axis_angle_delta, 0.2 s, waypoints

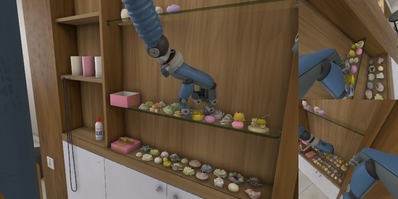R 649 -273 531, -7 25 -97, 97 26 0, 154, tips 26 -17 196, 37 167 198, 7 168 200, -22 168 194. L 863 57 283, 28 10 -95, -66 74 -12, 28, tips 26 -39 198, 27 -115 200, 11 -70 119, -19 -65 106. Camera 116 -226 509, 80 56 -22, 57 -82 0

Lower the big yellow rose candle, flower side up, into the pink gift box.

right position: 0.0 0.0 0.0; thumb: 0.0 0.0 0.0; index: 0.0 0.0 0.0; ring: 0.0 0.0 0.0
left position: 0.0 0.0 0.0; rotation: 0.21 0.93 -0.29 0.1; gripper: 1.2; thumb: 0.1 -0.9 -0.2; index: 0.1 0.9 -0.2; middle: 0.0 0.1 -0.5; ring: 0.0 0.0 -0.5
